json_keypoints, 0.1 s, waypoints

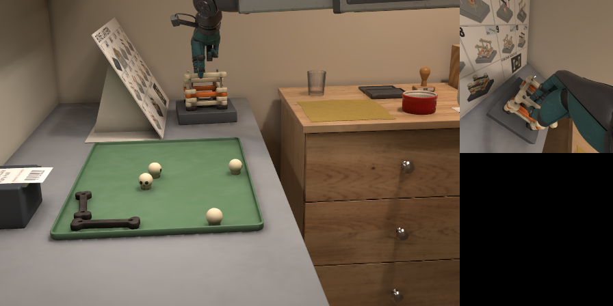R 812 -200 136, 1 1 -100, 54 -84 0, 9, tips 15 35 122, 23 59 122, 6 59 123, -8 29 64, -17 31 56. Base. Camera 110 1231 431, 38 -87 -31, -92 -39 -2
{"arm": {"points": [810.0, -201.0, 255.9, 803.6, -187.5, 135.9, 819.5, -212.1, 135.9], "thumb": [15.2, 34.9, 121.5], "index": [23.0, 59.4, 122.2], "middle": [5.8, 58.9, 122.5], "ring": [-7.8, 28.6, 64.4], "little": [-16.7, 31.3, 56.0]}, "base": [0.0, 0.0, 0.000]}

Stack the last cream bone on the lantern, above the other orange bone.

{"arm": {"points": [810.9, -201.2, 248.0, 807.1, -191.5, 128.0, 817.7, -208.5, 128.0], "thumb": [14.8, 43.0, 118.6], "index": [22.5, 55.5, 121.2], "middle": [6.1, 53.8, 120.5], "ring": [-8.0, 28.9, 63.1], "little": [-16.1, 31.0, 57.5]}, "base": [0.4, -0.2, 0.001]}
